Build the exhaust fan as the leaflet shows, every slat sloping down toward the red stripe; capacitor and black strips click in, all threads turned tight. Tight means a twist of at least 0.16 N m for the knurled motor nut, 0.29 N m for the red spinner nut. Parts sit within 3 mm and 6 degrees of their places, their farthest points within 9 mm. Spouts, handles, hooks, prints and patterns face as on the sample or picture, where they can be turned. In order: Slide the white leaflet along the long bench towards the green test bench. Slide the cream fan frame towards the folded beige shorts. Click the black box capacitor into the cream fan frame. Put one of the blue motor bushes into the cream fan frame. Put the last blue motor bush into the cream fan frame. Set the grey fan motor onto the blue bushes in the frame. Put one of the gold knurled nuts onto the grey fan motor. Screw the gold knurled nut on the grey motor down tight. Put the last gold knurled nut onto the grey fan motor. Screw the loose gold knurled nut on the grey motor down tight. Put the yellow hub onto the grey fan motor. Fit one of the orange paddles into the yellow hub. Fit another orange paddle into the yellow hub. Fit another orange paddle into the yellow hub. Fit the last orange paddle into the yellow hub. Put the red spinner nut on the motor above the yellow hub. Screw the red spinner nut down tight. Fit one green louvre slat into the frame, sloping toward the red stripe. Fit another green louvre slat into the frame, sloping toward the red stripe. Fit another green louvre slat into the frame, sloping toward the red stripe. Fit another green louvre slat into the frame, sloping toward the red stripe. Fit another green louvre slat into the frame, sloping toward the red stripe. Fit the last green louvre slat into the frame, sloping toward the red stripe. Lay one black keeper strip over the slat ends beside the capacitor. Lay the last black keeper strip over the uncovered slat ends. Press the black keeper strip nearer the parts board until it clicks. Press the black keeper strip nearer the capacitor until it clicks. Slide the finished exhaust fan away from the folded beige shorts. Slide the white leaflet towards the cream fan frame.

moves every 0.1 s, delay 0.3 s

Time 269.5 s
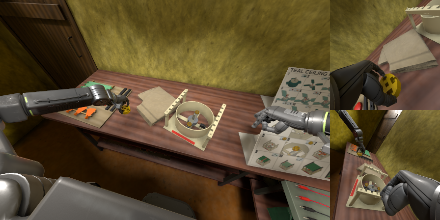C549 R576586303475596516449473582000t518537568i514540605m505537563r491534555l481532550e616514216 L445625360500600500466500406033t512493605i513432606m506463553r491465547l482465543e384556289 E514549

L573474495500504500500
L573474495500504499500
L573473495500504499500e553487535
L573473495500505499500t502484498r500499500e557485532
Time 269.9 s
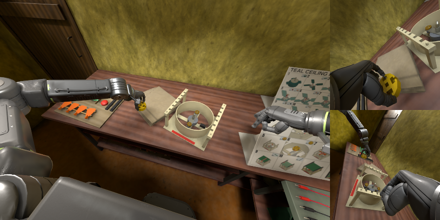C549 R576586303475596516449473582000t518537568i514540605m505537563r491534555l481532550e616514216 L469617359500600500462499408033t512493605i513432606m506463553r491465547l482465543e395552302 E514549

L573473495500505500500e558484528
L573474495501505500500e561486524
L573474495501504500500e563488520
L574476495501504499500e566490516
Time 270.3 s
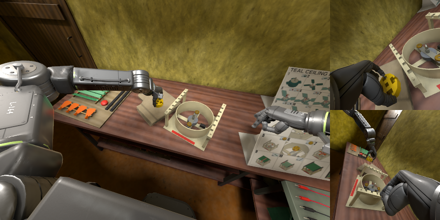C549 R576586303475596516449473582000t518537568i514540605m505537563r491534555l481532550e616514216 L492608357500600499457499410033t513493605i513432606m506463553r491465547l482465543e411548314 E514549

L574478496500504499500e567490511
L571491496500505499500
L565510496500506499500
L550533496501506499500
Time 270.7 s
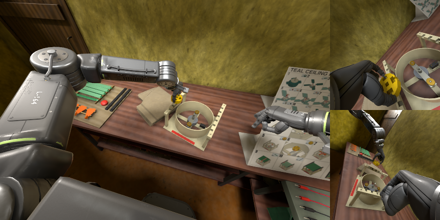C549 R576586303475596516449473582000t518537568i514540605m505537563r491534555l481532550e615514216 L516600356499600500453499412032t513492604i513432605m506463553r491464547l482465543e431544321 E514549

L530552498501506499500
L512559499e516533501
L501557500501503499500e509530501
L498546499
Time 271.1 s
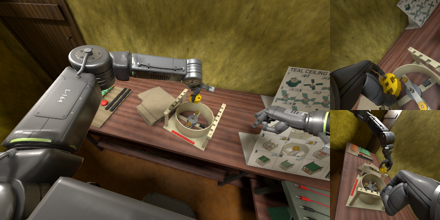C549 R576586303475596516449473582000t518537568i514540605m505537563r491534555l481532550e615514216 L538601355499600499448499415032t513492604i513432605m506463553r491464547l482465543e451545323 E514549

L498534499500502500500
L498522499500501500500
hold
hold
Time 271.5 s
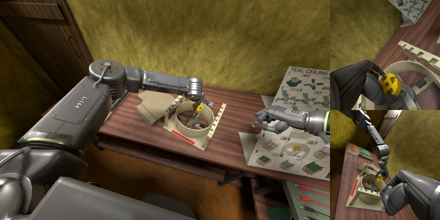C549 R576585303475596516449473582000t518537568i514540605m505537563r491534555l481532550e615514215 L542617355500600499445500417032t513492604i513432605m506463553r491464547l482465543e456555323 E514549

L498501499
hold
hold
hold
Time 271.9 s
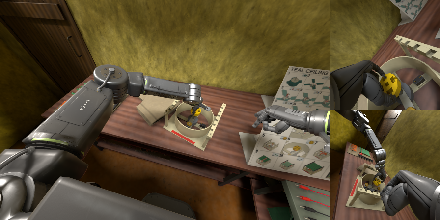C549 R576585303475595516449473582000t518537568i514540605m505537563r491534555l481532550e615514215 L542624355500600500444500417032t513492604i513432605m506463553r491464547l482465543e456558323 E514549

hold
hold
hold
L497499500
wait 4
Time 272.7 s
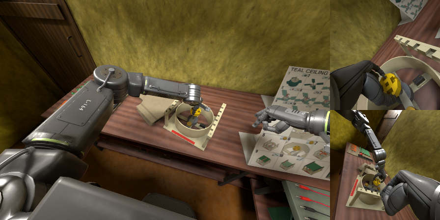C549 R576585303475595516449473582000t518537568i514540605m505537563r491534555l481532550e615514215 L541624355500600500444500417032t513492604i513432605m506463553r491464547l482465543e456558323 E514549

L498500499500500499500
L497501499499501497500
L497503500499501496500
L497505500
L498506499
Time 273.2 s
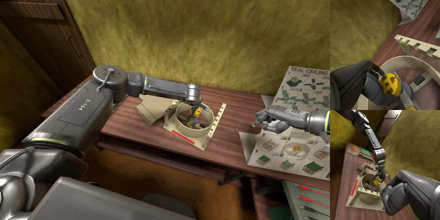C549 R576585303475595516449473582000t518537568i514540605m505537563r491534555l481532550e615514215 L541625355500600499444500417032t513492604i513432605m506463553r491464547l482465543e456558323 E514549

L499507499500500499500
L499507499
L499507499
L499507499
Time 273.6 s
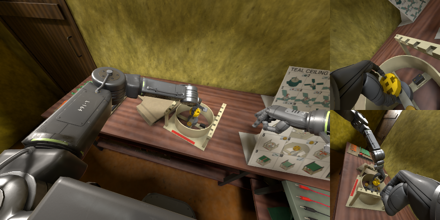C549 R576585303475596516449473582000t518537568i514540605m505537563r491534555l481532550e615514215 L541626355503600499443501418032t513492604i513432605m506463553r491464547l482465543e454559323 E514549

L499507499
L499507499
L499507499
L499506499
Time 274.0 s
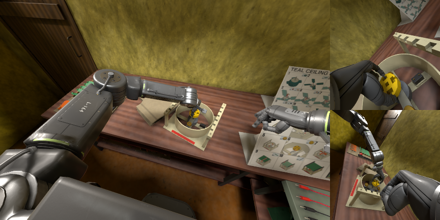C549 R576585303475595516449473582000t518537568i514540605m505537563r491534555l481532550e615514215 L541629355504600499443501418032t513492604i513432605m506463553r491464547l482465543e454561323 E514549

L499506499
L498506499
L498505499
hold
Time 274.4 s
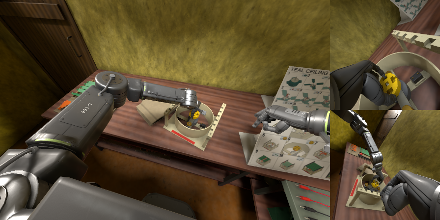C549 R576585303475595516449473582000t518537568i514540605m505537563r491534555l481532550e615514215 L541631355504600499443501418030t514491604i513434605m506463553r491464547l482465543e455563323 E514549

hold
hold
Lt500488499i501512498
Lt500495500i500505500
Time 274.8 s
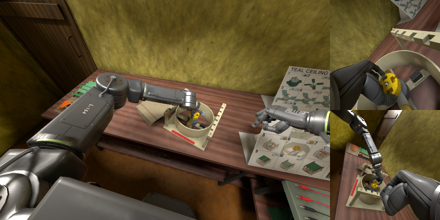C549 R576585303475596516449473582000t518537568i514540605m505537563r491534555l481532550e615514215 L541633355504600499443501418030t514491604i513434605m506463553r491464547l482465543e455564322 E514549

L499499500t500501500i500499500
Lt500501500i500499500
Lt500501500i500499500
Lt500502500i500498500
Lt500504500i500495500
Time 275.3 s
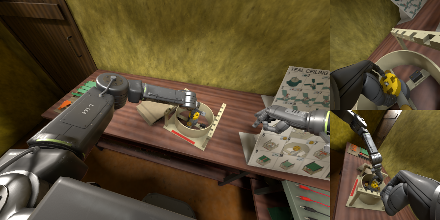C549 R576585303475595516449473582000t518537568i514540605m505537563r491534555l481532550e615514215 L541633355504600499443501418032t514492604i513433606m506463553r491464547l482465543e455564322 E514549

Lt500509500i500487500m500501504r500500501l500501501
Lt499506500i499487499m500500505r500502505l500502505
Lt499503500i499492499m500500506r500501504l500501504
Lt499500500i499500500m500500505r500502504l501502503
L499498499m500500504r500502503l501501502
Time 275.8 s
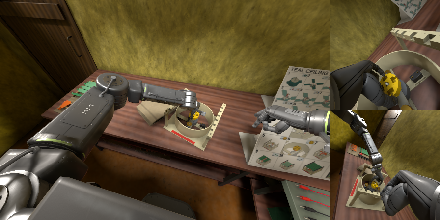C549 R576585303475595516449473582000t518537568i514540605m505537563r491534555l481532550e615514215 L541633355504600499443501418040t514497604i513426606m506463554r491464547l482465543e455564323 E514549

L498491499r500501503l501501502
L497484499i500501500e497489501
L494478499l500500501e494484502
L489473499r500499501
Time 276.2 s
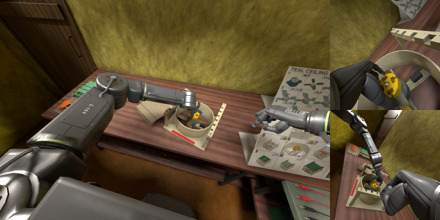C549 R576585303475595516449473582000t518537568i514540605m505537563r491534555l481532550e615514215 L541633355504600499443501418046t513500604i512420605m506463561r491467553l482468547e455564322 E514549

L482467500l500499501
L476462500
L473460500
L475463500
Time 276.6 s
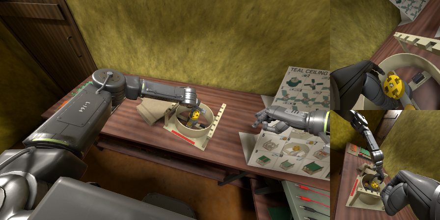C549 R576585303475595516449473582000t518537568i514540605m505537563r491534555l481532550e615514215 L540627355504600499443501418046t513500604i512421605m506463562r491467555l482468549e453560323 E514549

L479470500
L485479499e485485498
L491488499
hold
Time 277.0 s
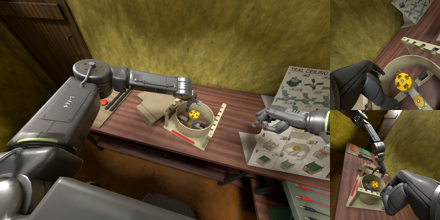C549 R576585303475595516449473582000t518537568i514540605m505537563r491534555l481532550e615514215 L532615356504600499443501418046t513500604i512421605m506463562r492466555l482467550e444553323 E514549

L498498499
hold
hold
B500501500
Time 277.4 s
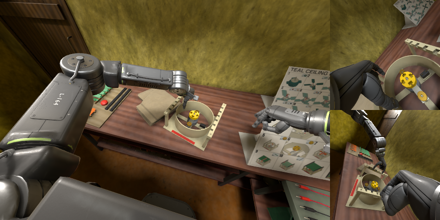C549 R576585303475595516449473582000t518537568i514540605m505537563r491534555l481532550e615514215 L528610356504600499443501418046t513500604i512421605m506463562r492466555l482467550e440549323 E514549

B500507500
B500517500
B501529500
B501539500
B501548500
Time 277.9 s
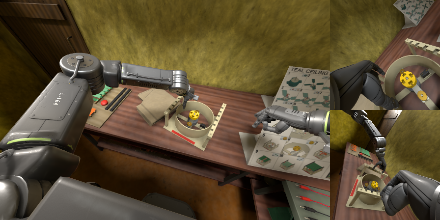C549 R576585303475595516450473582000t518537568i514540605m505537563r491534555l481532550e614514216 L528610356504600499443501418046t513500604i512421605m506463562r492466555l482467550e439549323 E514549

B501555500
B501561500
B501565499
B501568499
